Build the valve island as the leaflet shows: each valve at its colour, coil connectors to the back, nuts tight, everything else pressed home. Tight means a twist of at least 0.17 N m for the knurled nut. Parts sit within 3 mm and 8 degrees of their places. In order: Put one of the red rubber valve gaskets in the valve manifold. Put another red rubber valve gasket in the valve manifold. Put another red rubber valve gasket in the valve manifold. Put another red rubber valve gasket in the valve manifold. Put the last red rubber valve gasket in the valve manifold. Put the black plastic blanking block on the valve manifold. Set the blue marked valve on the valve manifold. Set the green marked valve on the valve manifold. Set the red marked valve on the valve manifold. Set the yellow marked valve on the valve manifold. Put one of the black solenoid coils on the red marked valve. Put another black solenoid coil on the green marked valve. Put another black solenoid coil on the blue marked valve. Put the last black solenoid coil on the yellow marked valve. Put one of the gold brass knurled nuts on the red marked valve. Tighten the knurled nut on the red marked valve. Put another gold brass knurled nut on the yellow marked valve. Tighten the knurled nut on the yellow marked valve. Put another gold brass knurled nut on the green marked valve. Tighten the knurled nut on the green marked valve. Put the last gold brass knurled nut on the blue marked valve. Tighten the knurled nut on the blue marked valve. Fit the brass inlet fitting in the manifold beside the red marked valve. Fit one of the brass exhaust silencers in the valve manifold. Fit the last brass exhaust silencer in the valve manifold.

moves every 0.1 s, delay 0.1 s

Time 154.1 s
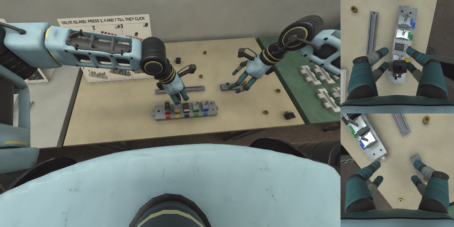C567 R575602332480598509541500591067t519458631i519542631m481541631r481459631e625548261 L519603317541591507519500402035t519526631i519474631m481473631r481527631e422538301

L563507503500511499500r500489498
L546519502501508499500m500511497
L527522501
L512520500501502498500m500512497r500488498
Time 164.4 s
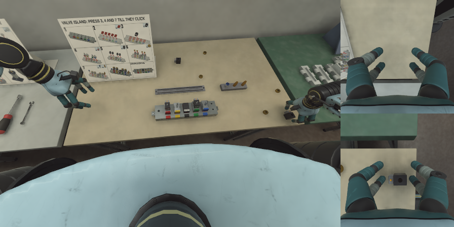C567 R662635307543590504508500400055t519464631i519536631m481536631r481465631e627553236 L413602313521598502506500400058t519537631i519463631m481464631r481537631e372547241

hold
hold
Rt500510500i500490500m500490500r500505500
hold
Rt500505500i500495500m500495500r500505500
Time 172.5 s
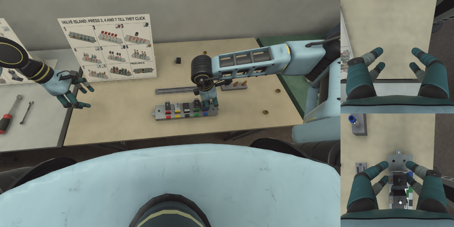C567 R550620319543590503507500400035t519474631i519525631m481526631r481474631e597547302 L414602313522598502506500400058t519537631i519463631m481464631r481537631e373547241

Rr500518495
hold
Rm500481494
hold
Rt500494500i500506500m500486496r500512496
Rt500489500i500512500m500494497r500505497
Rm500496498r500503498
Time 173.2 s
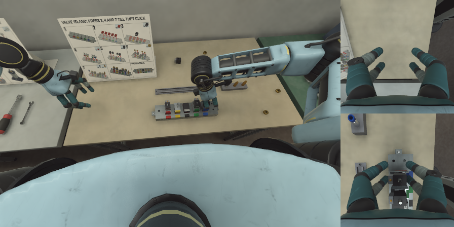C567 R550620319543590503507500400040t519471631i519527631m481526631r481473631e597547302 L414602313522598502506500400058t519537631i519463631m481464631r481537631e373547241

Rm500498498r500502498
Rm500499499r500501499
Rm500501499r500499499
Rm500502500r500497500
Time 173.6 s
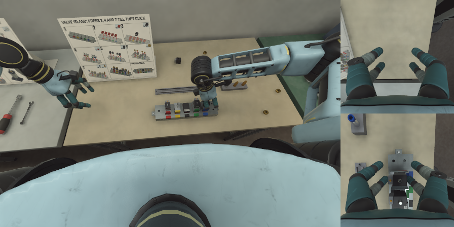C567 R550621319543590503507500400057t519464631i519536631m481528630r481472630e597547302 L414602313522598501506500400058t519537631i519463631m481464631r481537631e373547241

Rm500504500r500496500
Rm500506501r500494501
Rm500507501r500494501
Rm500506501r500495501
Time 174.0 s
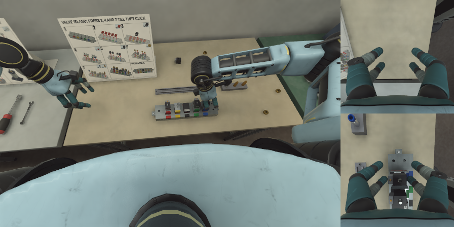C567 R550620319543590503507500400057t519463631i519537631m481531630r481468630e597547302 L414602313522598502506500400058t519537631i519463631m481464631r481537631e373547241

hold
hold
hold
R501492499i500499500m500499500
R500484500500498500500m500499500
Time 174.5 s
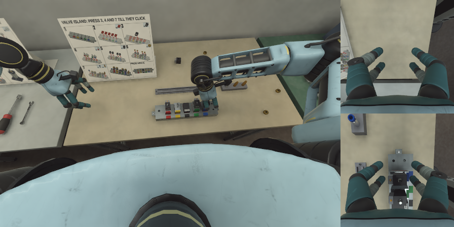C567 R550620319543590503507500400057t519463631i519537631m481536631r481464631e597547302 L414602313522598502506500400058t519537631i519463631m481464631r481537631e373547241

R497474506500487500500
R494470514500474500500
R489472523500458500500e501481498
R486477528500448500500e504481496
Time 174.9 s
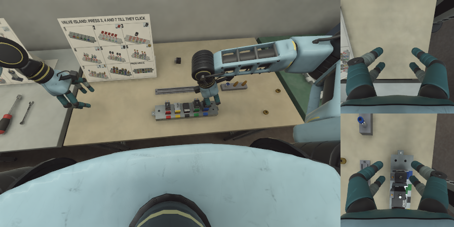C567 R548613321541591509522500403057t519463631i519536631m481536631r481464631e598543301 L414602313522598501506500400058t519537631i519463631m481464631r481537631e373547241

R485483531500443500500t500501500
R485487531501443500500
R488491527501449500500
R490495523501457500500
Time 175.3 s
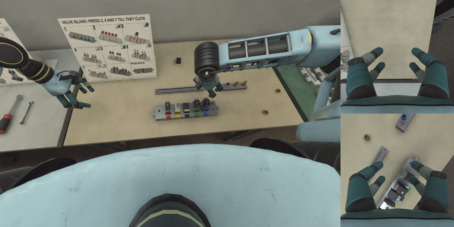C567 R543608332529591530573499432056t519464631i519536631m481536631r481464631e601539299 L414602313522598501506500400058t519537631i519463631m481464631r481537631e373547241

R493500516501469500500
R496503510501480500500
R499504505
hold
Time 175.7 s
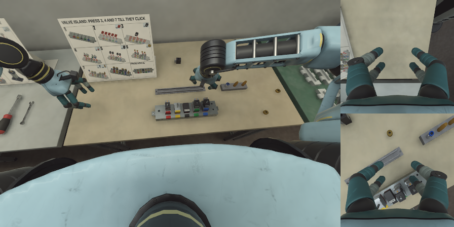C567 R541607337518591538591499459056t519464631i519536631m481536631r481464631e603539297 L414602313522598502506500400058t519537631i519463631m481464631r481537631e373547241

hold
R500500499
hold
hold
B502497503
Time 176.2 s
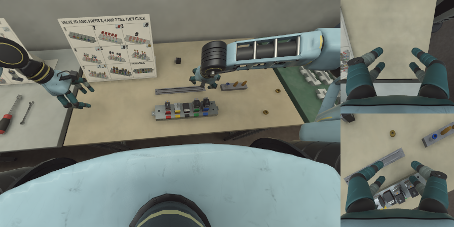C567 R540608338517590539592500462056t519464631i519536631m481536631r481464631e603540297 L414602313522598502506500400058t519537631i519463631m481464631r481537631e373547241

B507490511
B515479522
B524469533
B531460542
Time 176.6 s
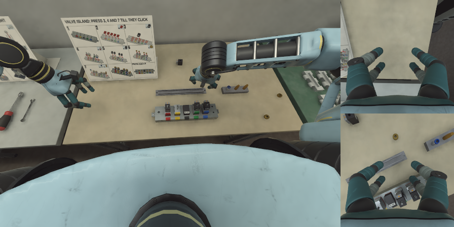C566 R541608338517590540592499462056t519464631i519536631m481536631r481464631e604540296 L414602313522598502506500400058t519537631i519463631m481464631r481537631e373547243

B536453549
B540449554
B541449556
B539451554
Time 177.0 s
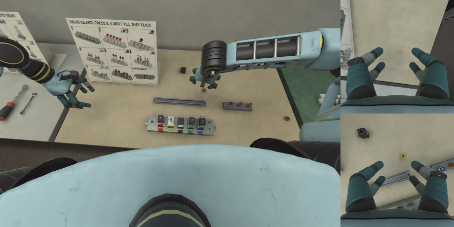C567 R540608338517590539592500462056t519464631i519536631m481536631r481464631e602540293 L414602313521598502506500400058t519537631i519463631m481464631r481537631e370547242

B536454549
B531460542
B524469533
B515479522
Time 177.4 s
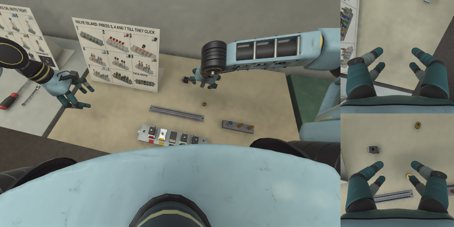C567 R540608337516591539592500462056t519464631i519536631m481536631r481464631e602540296 L413602312521598501506500400058t519537631i519463631m481464631r481537631e372547240

B507490511
hold
hold
hold
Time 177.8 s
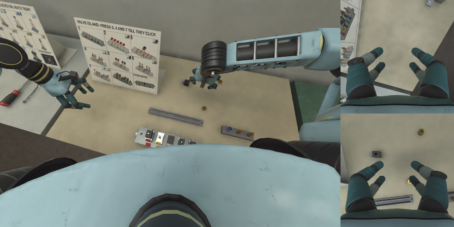C567 R540608337517590540592500462056t519464631i519536631m481536631r481464631e603540297 L414602312522598502506500400058t519537631i519463631m481464631r481537631e373547241

hold
hold
hold
hold
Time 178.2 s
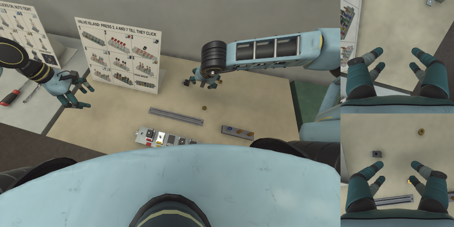C567 R540608338517590539592500462056t519464631i519536631m481536631r481464631e603540297 L414602313522598501506500400058t519537631i519463631m481464631r481537631e373547241

hold
hold
hold
R497502506
